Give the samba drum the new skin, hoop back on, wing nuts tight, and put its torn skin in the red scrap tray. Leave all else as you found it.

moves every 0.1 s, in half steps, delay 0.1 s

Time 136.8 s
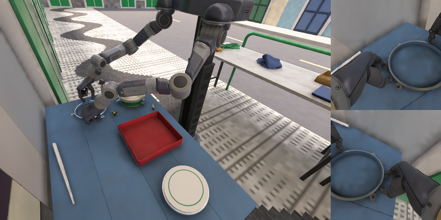C540 R390636429513597480415500447015t515527624i515569625m506543573r490540564l479539558e440583525 L413636388488596525590500543015t519474624i516432625m506457574r490460566l479461559e521575384

R501498502 Li499500500
Rm500501500l500501500
R501496502m500500499r500500499l500500499
R501496502l500500499 L503496501
hold
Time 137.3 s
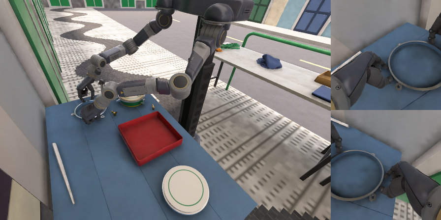C540 R390636429513597480415500447015t515527624i515570625m506544573r490540565l479539559e440583525 L413636388488596525590500544015t516474624i515432625m506457574r490460566l479461559e521575384

hold
hold
R503474501 L503474501e498486490
R503446501 L504446503e500476482
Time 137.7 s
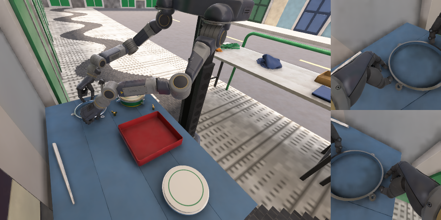C540 R390635429513597480415500447015t515527624i515570625m506543572r490540564l479539558e440583526 L413635388488596525590500544015t516474624i515432625m506457574r490460566l479461559e521575384

R504426503 L504426503e502472481
R509420505 L510420506e504472480
R534434520 L534434520
R559456536 L559456536497500499500
